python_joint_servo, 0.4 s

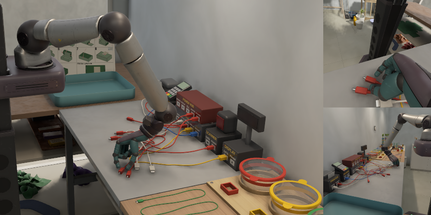R joints 54 77 22 81 139 -74 42, 286 -293 21, -30 -30 -91, -71 70 0, 10, tips 15 29 124, 15 65 125, 6 44 74, -10 40 66, -21 39 59. Torso joints 812. Base. Camera -230 -1652 799, 41 84 -36, 91 -42 4
arm.servo_j([0.950, 1.352, 0.390, 1.416, 2.435, -1.298, 0.730])
arm.gripper.move(0.010)
arm.move_thumb(0.015, 0.029, 0.124)
arm.move_index(0.015, 0.065, 0.125)
arm.move_middle(0.006, 0.044, 0.074)
arm.move_ring(-0.010, 0.040, 0.066)
arm.move_little(-0.021, 0.039, 0.059)
torso.move(0.812)
base.move(0.000, 0.000, 0.000)

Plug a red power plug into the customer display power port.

arm.servo_j([0.951, 1.365, 0.386, 1.411, 2.429, -1.288, 0.730])
arm.gripper.move(0.005)
arm.move_thumb(0.015, 0.028, 0.125)
arm.move_index(0.015, 0.066, 0.126)
arm.move_little(-0.021, 0.039, 0.060)
